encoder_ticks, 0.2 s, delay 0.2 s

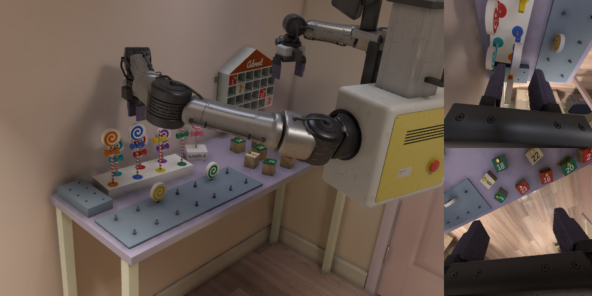R joints 113 20 -94 84 -69 96 -116, 545 -59 349, 0 0 -100, 0 -100 0, 94. L joints 113 63 -109 78 100 -93 -66, 548 511 259, 1 -1 -100, -98 -19 -1, 36. Torso joints 340. Base. Camera -728 986 764, 78 -48 -41, -50 -86 7
3330,2278,978,2999,1260,3142,724,94,3332,2768,810,2931,3183,985,1299,36,340,0,0,2048

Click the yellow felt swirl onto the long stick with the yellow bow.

3330,2278,978,2997,1260,3143,724,94,3348,2890,802,3131,3150,988,1404,33,339,0,0,2048
